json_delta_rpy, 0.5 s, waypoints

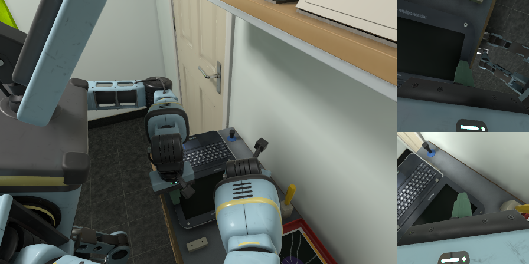R 574 -97 98, 42 49 -76, 76 -65 -1, 0. L 349 -71 62, 0 0 -100, -100 0 0, 0. Base. Camera 290 -484 663, 24 72 -65, 94 -35 -3

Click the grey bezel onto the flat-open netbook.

{"right": {"position": {"x": 15.6, "y": 26.8, "z": -30.1}, "rotation": {"roll": 0.1, "pitch": -0.2, "yaw": -0.1}, "grip": 0.01}, "left": {"position": {"x": 0.0, "y": -0.1, "z": 0.1}}, "base": {"forward": 0.0, "left": 0.1, "turn_left": 0.0}}
